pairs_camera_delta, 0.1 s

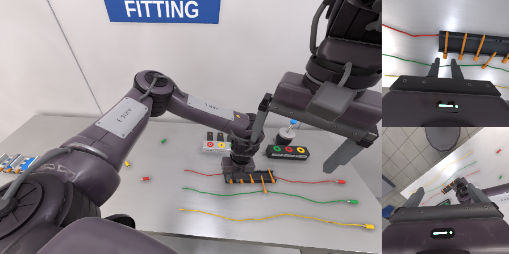R 174 37 289, 0 73 69, -82 -39 41, 110. L 171 211 666, 1 73 69, 100 -1 0, 28. Base. Camera 670, 0 -72 -69

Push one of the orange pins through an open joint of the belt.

L: position x=-1 y=+10 z=+10 rotation rx=-0.1 ry=+0.0 rz=+0.7 | base forward=+0 left=+0 turn_left=+0.0
